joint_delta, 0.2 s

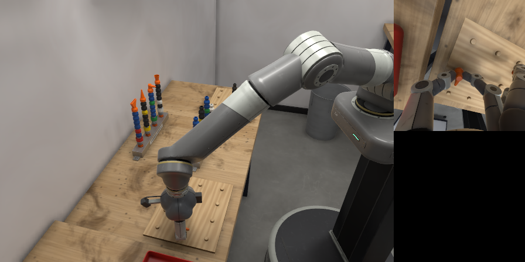R joints -28 63 -19 72 3 57 84, 703 172 33, -1 -6 -100, -5 -100 6, 11, tips 0 -19 176, 30 119 162, 0 15 177, -30 119 162. Torso joints 804. Base. Camera 708 776 840, -8 -80 -60, -99 12 -2

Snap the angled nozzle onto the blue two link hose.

R498470494514490519491489t500508497i500492506m500489496r500491507 B500500500
